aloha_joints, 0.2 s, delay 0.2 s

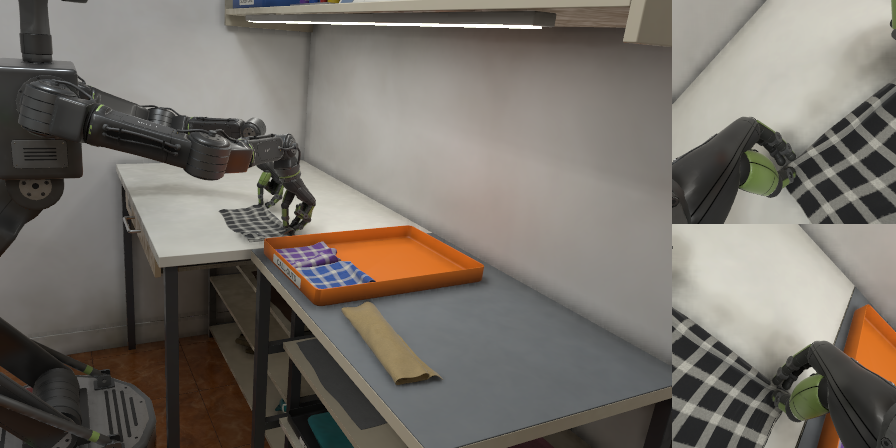R joints 75 20 -80 62 62 -72 41, 612 -117 829, -30 -2 -95, 95 4 -30, 6, tips 16 37 123, 24 57 126, 7 59 125, -10 41 61, -21 40 54. L joints 68 18 -65 60 54 -77 32, 614 114 827, -31 1 -95, -95 10 31, 7, tips 15 -36 124, 25 -57 126, 6 -59 125, -10 -42 60, -22 -40 55. Torso joints 385. Base. Camera 68 -1512 1318, 42 86 -30, 91 -42 7
[1.185, 0.308, -1.131, 1.045, 0.944, -1.344, 0.553, 0.07, 0.015, -0.036, 0.124, 0.025, -0.057, 0.126, 0.006, -0.059, 0.125, -0.010, -0.042, 0.060, -0.022, -0.040, 0.055, 1.306, 0.353, -1.395, 1.089, 1.085, -1.265, 0.712, 0.06, 0.016, 0.037, 0.123, 0.024, 0.057, 0.126, 0.007, 0.059, 0.125, -0.010, 0.041, 0.061, -0.021, 0.040, 0.054, 0.385, 0.000, 0.000, 0.000]

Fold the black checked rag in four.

[1.194, 0.334, -1.128, 1.117, 0.911, -1.345, 0.592, 0.36, 0.015, -0.022, 0.124, 0.024, -0.071, 0.126, 0.006, -0.072, 0.126, -0.010, -0.040, 0.066, -0.021, -0.039, 0.059, 1.322, 0.378, -1.391, 1.153, 1.049, -1.261, 0.754, 0.36, 0.015, 0.022, 0.124, 0.023, 0.072, 0.125, 0.007, 0.072, 0.126, -0.010, 0.040, 0.065, -0.021, 0.039, 0.059, 0.385, 0.000, 0.000, 0.000]
